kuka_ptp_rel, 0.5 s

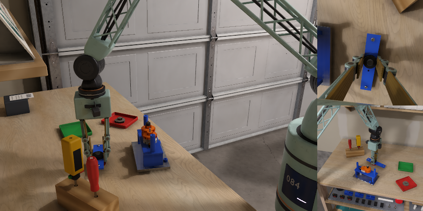R joints 33 46 102 0 32 -106, 693 -426 899, 0 0 -100, 96 -29 0, 39. Torso joints 167. Camera 932 542 1482, -42 -83 -37, -89 45 0

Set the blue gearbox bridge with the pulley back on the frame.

PTP_REL {A1 0.00, A2 -4.33, A3 -0.79, A4 -0.01, A5 5.11, A6 0.01}
GRIP(26.9)
